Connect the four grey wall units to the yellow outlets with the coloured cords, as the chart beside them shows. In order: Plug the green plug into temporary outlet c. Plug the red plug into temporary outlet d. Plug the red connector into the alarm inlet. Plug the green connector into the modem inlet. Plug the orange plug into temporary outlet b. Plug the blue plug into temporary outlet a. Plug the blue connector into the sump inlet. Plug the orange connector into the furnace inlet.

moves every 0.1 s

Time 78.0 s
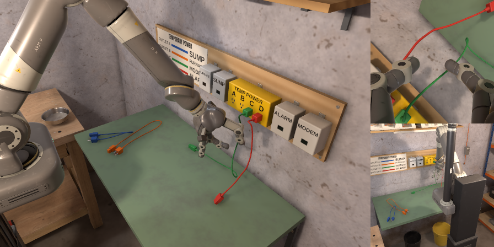C534 R541651438562578503427556540041t500467676i530624658m500531678r470625657e432523428

R503512488511498515500
R503513490511498515500
R503513489511499515500
R503513488512499515500
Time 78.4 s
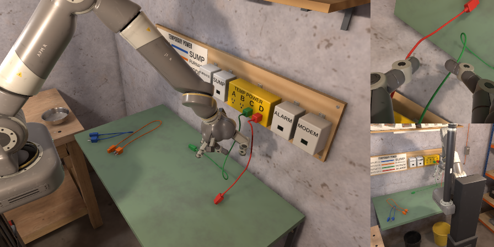C534 R542657434543589517417532546041t500467676i530624658m500531678r470625657e440526422

R503514488512498514500
R503515488512497514500
R502516488512497514500
R503516487512497513500
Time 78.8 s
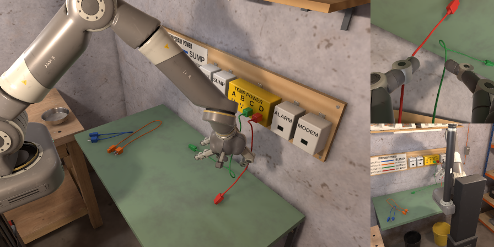C534 R542663430523591534411505546041t500467676i530624658m500531678r470625657e452533413

R503517487512497513500
R503517487512497513500
R503518487513497513500
R503520486513496513500
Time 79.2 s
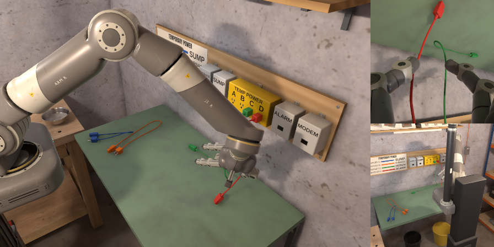C534 R543670424503586551411479540041t500467676i530624658m500531678r470625657e464545402

R503523485512495513500
R503526485512494513500
R503529485512494512500
R502530486512494510500
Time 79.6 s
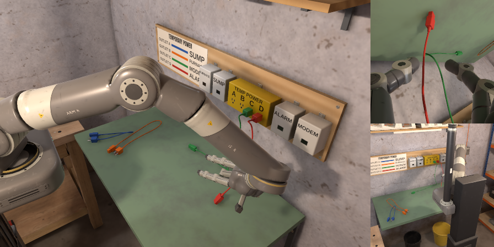C534 R544681418482575564414457527041t500467676i530624658m500531678r470625657e476568388

R502529487511494509500
R500529491509494508500
R497531498508495506500
R495531505507496505500
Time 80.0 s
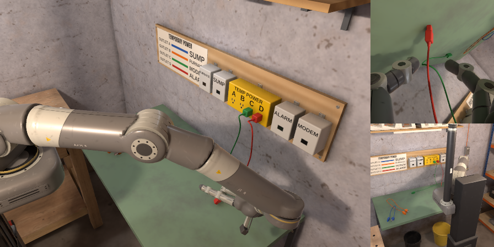C534 R543694416468563571418444513041t500467676i530624658m500531678r470625657e480597379

R494524510
R495516511
R497506507
hold
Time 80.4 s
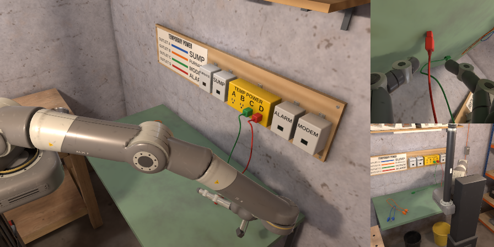C534 R541700419467561572419443511041t500467676i530624658m500531678r470625657e480607379

R501500500500500500500
hold
hold
R497505508498497500500
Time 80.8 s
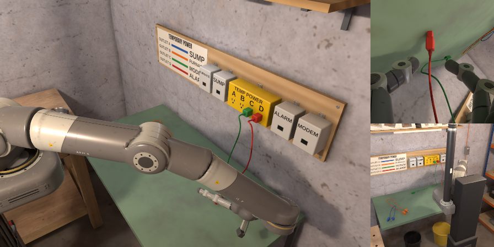C534 R541700419466561572419443511041t500467676i530624658m500531678r470625657e480607379

R495511516495493499500
R493516522494491499500
R492517523493490499500
R492517520494492499500
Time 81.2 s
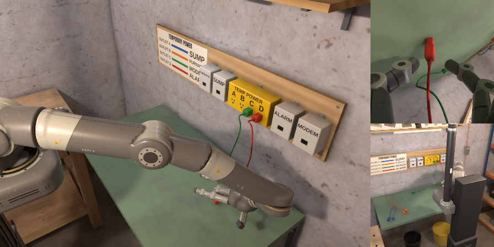C534 R538707428458568560417445504041t500467676i530624658m500531678r470625657e480612388

R492516516497496499500
R493513511
R495509507
R498504503
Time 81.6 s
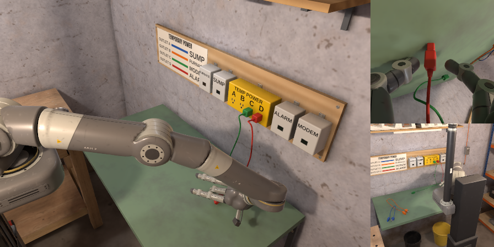C534 R535712432457569559416445503041t500467676i530624658m500531678r470625657e480613393

R500501501499500500500
hold
hold
R500500499t500504500m500497500
R500500498t500505500m500496500
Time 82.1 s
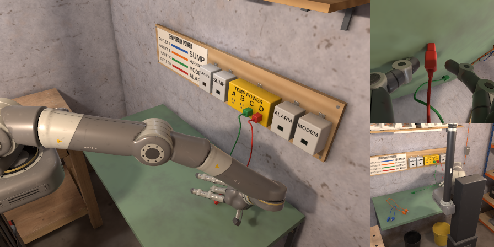C534 R535712432457569558416445504040t500467676i530624658m500531678r470625657e480613393

Rm500496500
Rt500505500m500496500
Rt500504500m500496500
Rt500504500m500496500
Rt500504500m500496500
